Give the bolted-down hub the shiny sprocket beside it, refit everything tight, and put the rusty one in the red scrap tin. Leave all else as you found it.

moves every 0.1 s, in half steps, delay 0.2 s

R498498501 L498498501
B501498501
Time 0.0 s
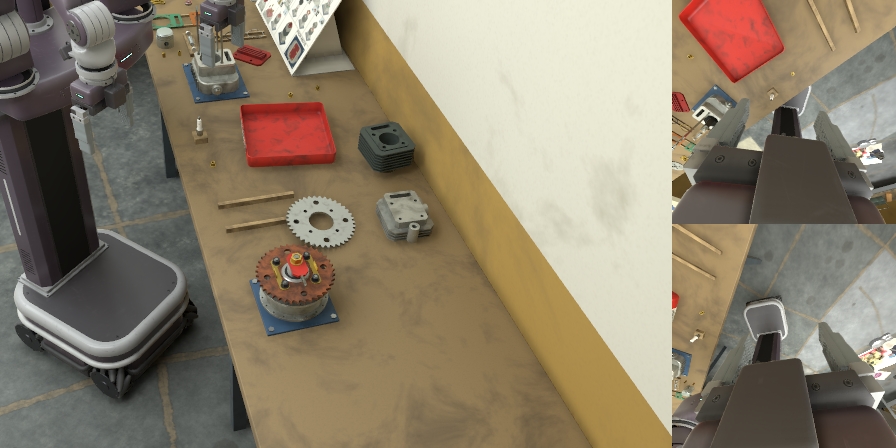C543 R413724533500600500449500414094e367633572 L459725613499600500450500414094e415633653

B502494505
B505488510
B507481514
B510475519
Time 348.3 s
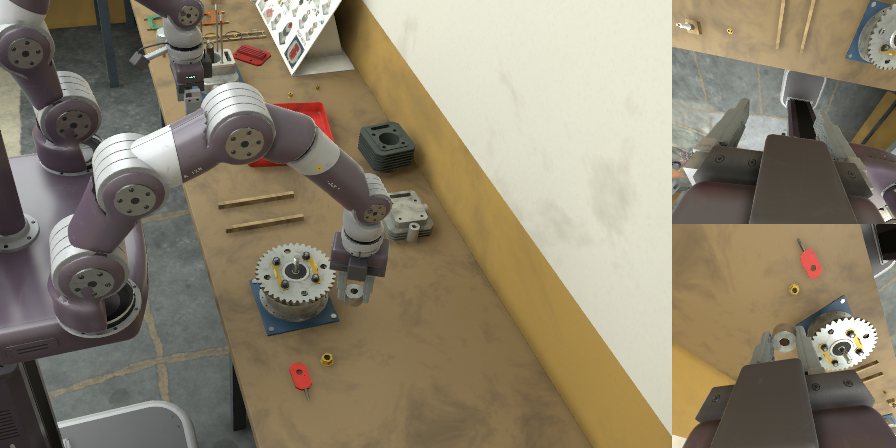C543 R526757478501600500401501484033e478653458 L447725555500600501532500405094e396630528

R432498577501392502500
R431498576501394502500
R433500572501400502500
R445504564503412501500
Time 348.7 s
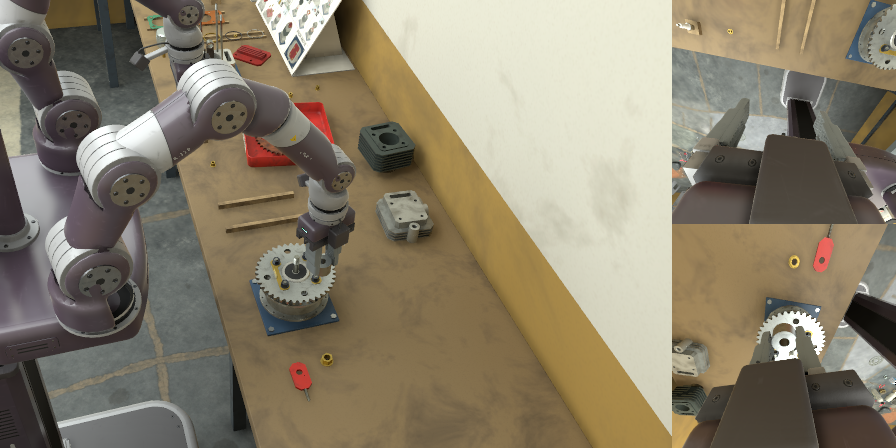C543 R511757495500600500443500418033e471651467 L447725555500600501532500405094e396630528

R464518540503444501500
R482528518500474500500
R494520505500490500500
hold
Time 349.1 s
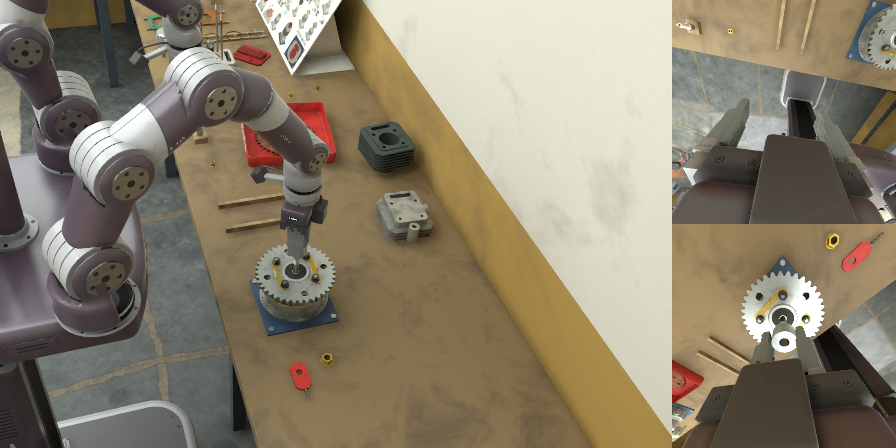C543 R505761502500600500475500403033e468652472 L447725555500600500532500405094e396630528

hold
hold
hold
hold
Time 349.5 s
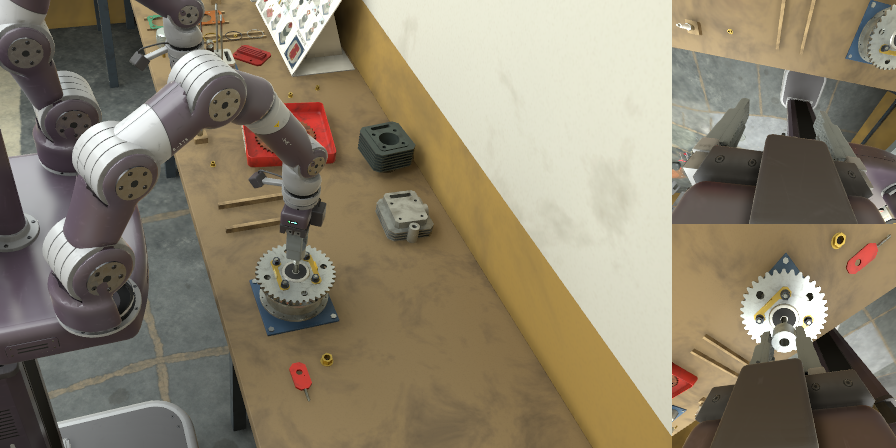C543 R505762503500600501476501403033e468653473 L447725555500600500532500405094e396630528

hold
R499500498
R498504496
R498508496
R499508498
R500508500
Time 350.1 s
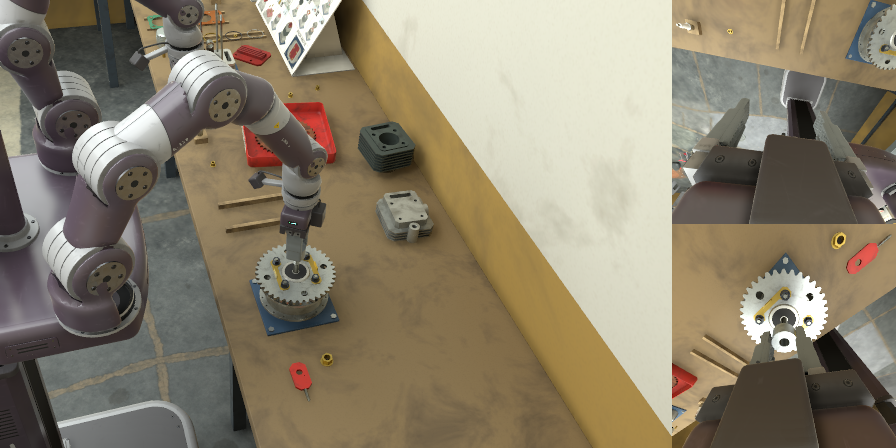C543 R505763502500600500476500403033e469654473 L447725555500600500532500405094e396630528

R499508498
R499508498
R497508499
R497510499
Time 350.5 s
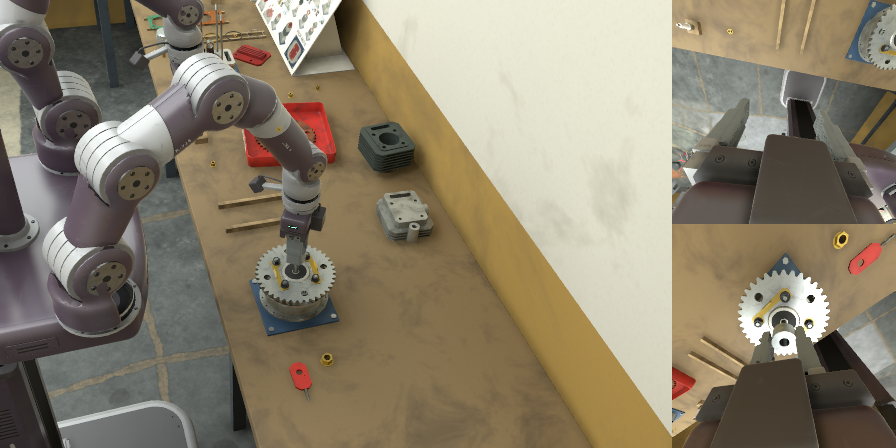C543 R505765502500600500476500403033e470655474 L447725555500600500532500405094e396630528

R499510498
R499508498
R497508499
R497508499
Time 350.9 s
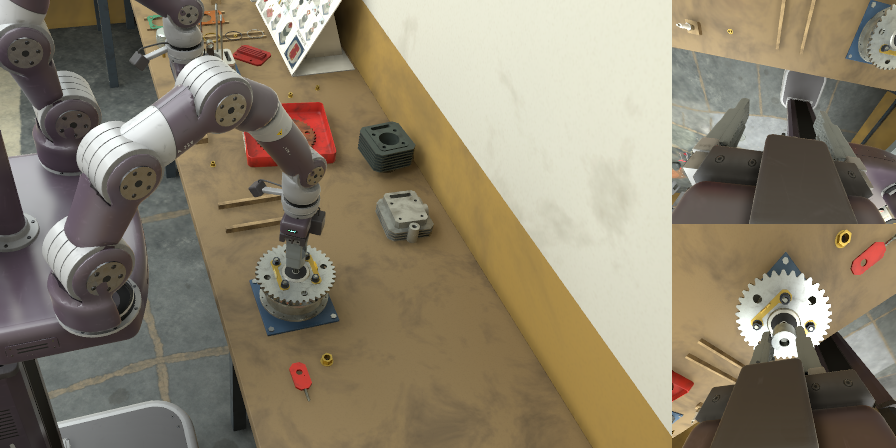C543 R505768502500600500476501403033e471657475 L447725555500600500532500405094e396630528

R499508498
R499508498
R497508499
R497508499
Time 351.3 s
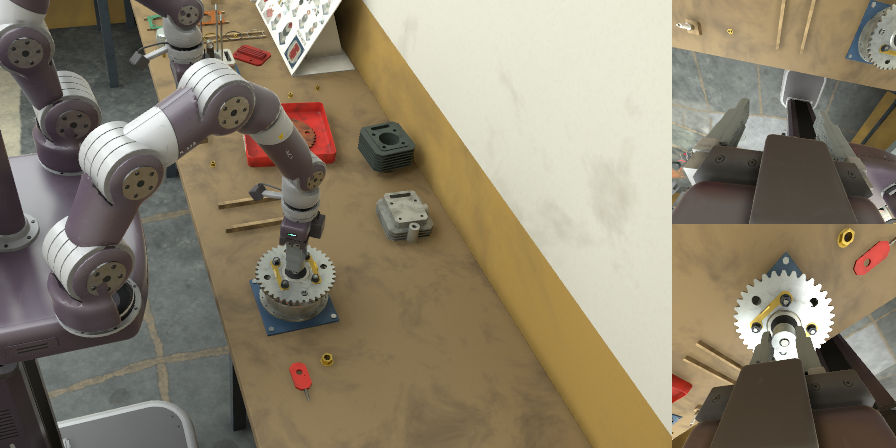C543 R505770502500600500476500403033e472658475 L447725555500600500532500405094e396630528

R499510498
R499510498
R497508499
R497504499
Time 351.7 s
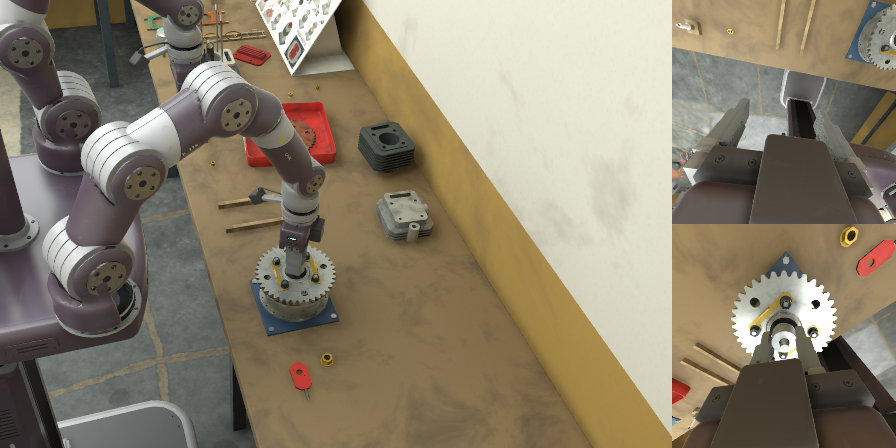C543 R505773502500600500476500403033e473660476 L447725555500600500532500405094e396630528

hold
hold
R499502498500500500510
R499502498500500500509
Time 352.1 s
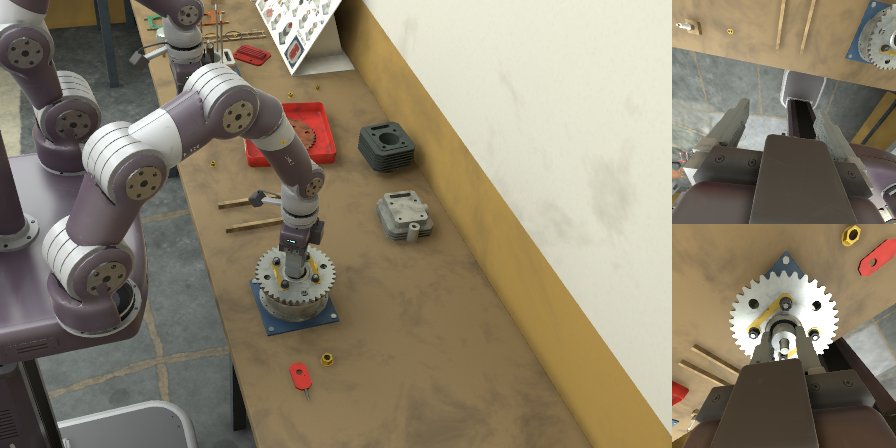C543 R505773502500600500476500403033e473660476 L447725555500600500532500405094e396630528

hold
hold
R497488499
R497472499
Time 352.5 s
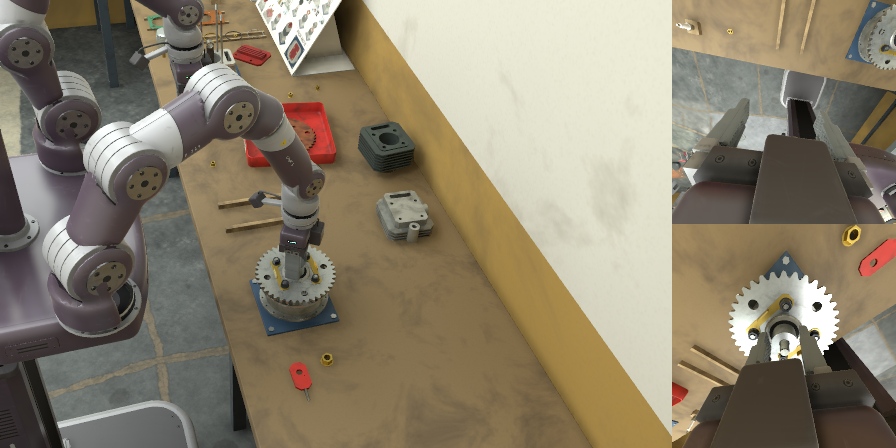C543 R505774502500600500476500403042e473661477 L447725555500600500532500405094e396630528

R499456498
R498442496
R501444475501508502504
R508462436501524502500
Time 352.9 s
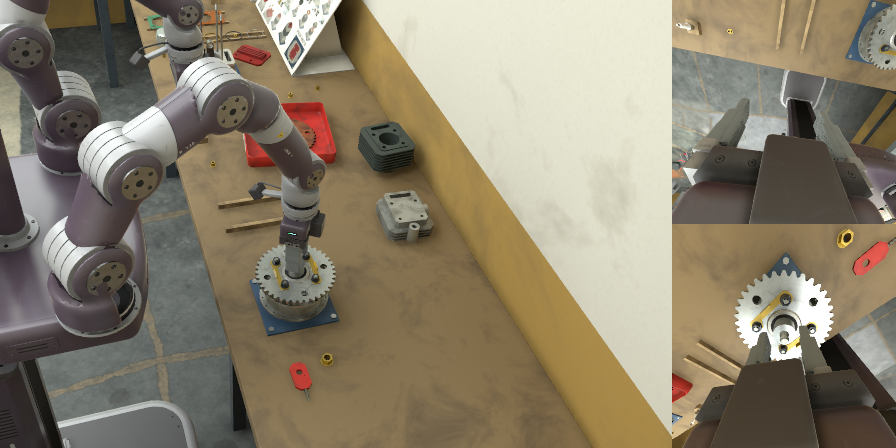C543 R505763502501600501475501403043e470655474 L447725555500600500532500405094e396630528

R511480402500534500500
R514492385500540500500
R514498383498542501500
R514500383498542501500
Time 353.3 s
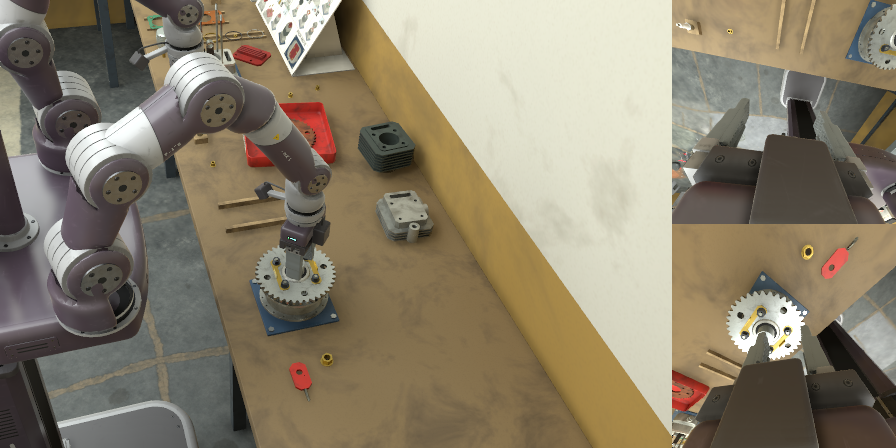C543 R508760484500600502455502411046e469649462 L447725555500600500532500405094e396630528

R513504384497542499500
R514510385497546499500
R511536402498548501500
R507572429498550501500
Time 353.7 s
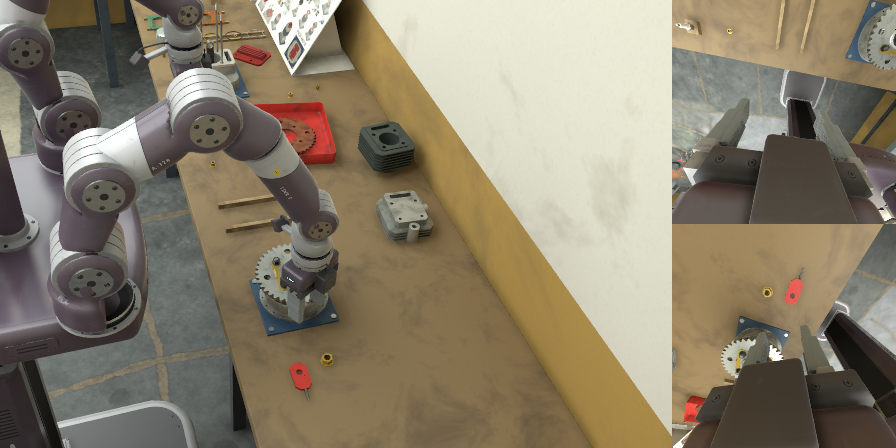C543 R511761459500600502428501430046e471648449 L447725555500600500532500405094e396630528

R504598460497550499500
R503606485497544499500
R499594498497532499500
R496568500499518498500
